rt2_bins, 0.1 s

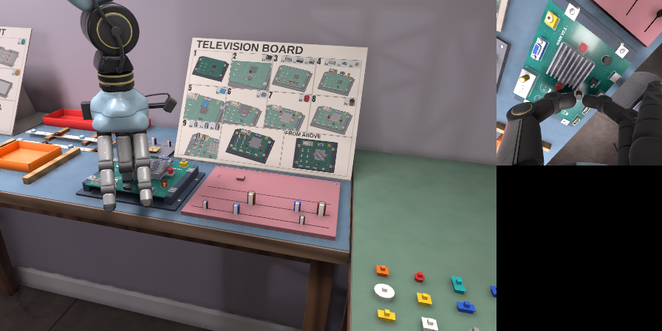R 597 -90 33, 3 2 -100, -91 -42 -4, 9, tips 0 -17 158, 30 120 161, 0 15 160, -30 121 160. Camera -27 -426 379, 89 14 -43, 16 -99 2

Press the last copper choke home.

0 128 128 129 128 128 128 247 128 130 128 128 128 128 128 126 128 128 128 128
